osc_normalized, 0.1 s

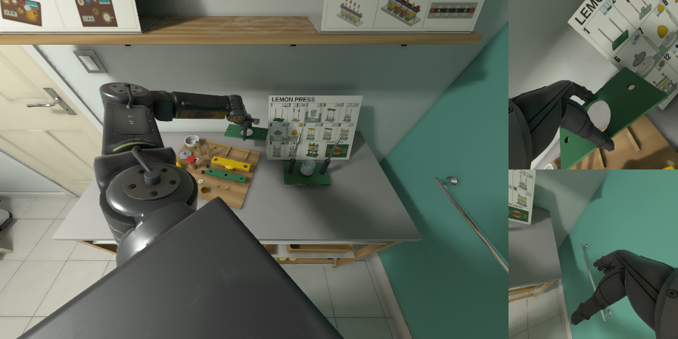R 520 -228 406, 0 0 -100, 100 0 0, 81, tips 13 -10 103, 18 89 104, 3 90 105, -11 90 102, -24 88 86. L 485 532 160, 1 0 -100, -81 -58 -1, 76, tips 13 6 105, 20 -83 106, 5 -82 105, -9 -35 47, -18 -35 43. Base. Head 48 52. Camera 104 57 662, 41 46 -79, 74 -67 0

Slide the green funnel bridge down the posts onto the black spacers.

[0.000, 0.000, 0.000, 0.000, 0.000, 0.000, -1.00, 0.000, 0.000, 0.000, 0.000, 0.000, 0.000, 0.000, 0.000, 0.000, 0.000, 0.000, 0.000, 0.000, 0.000, 0.000, 0.064, -0.085, 0.090, 0.000, -0.001, 0.017, -0.51, 0.000, 0.000, 0.000, 0.000, 0.000, 0.000, 0.000, 0.000, 0.000, 0.000, 0.000, 0.000, 0.000, 0.000, 0.000, 0.000, 0.000, 0.000, 0.000, 0.000]
